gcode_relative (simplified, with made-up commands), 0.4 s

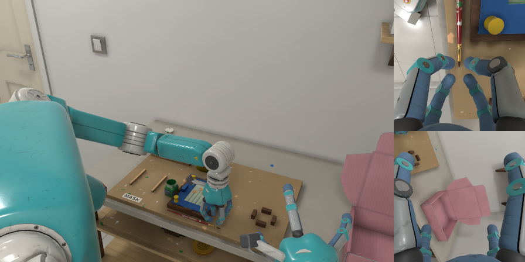R 438 -284 361, 59 78 -22, 78 -48 40, 126, tips 0 -73 123, 72 0 123, 0 72 123, -72 0 123. L 478 81 64, 0 0 -100, 11 99 1, 21, tips 0 17 123, 17 0 123, 0 -17 123, -17 0 123. Base. Camera 104 -590 771, 37 80 -48, 91 -41 1

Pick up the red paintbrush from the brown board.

T2 G91 G1 X0.2 Y-0.1 Z-16.6 A0.0 B0.0 C0.0 S7.2
T2 M100 (thumb) 0.0 -6.3 0.1
T2 M100 (index) -6.8 0.0 0.3
T2 M100 (middle) 0.0 7.9 0.3
T2 M100 (ring) 7.8 0.0 0.3
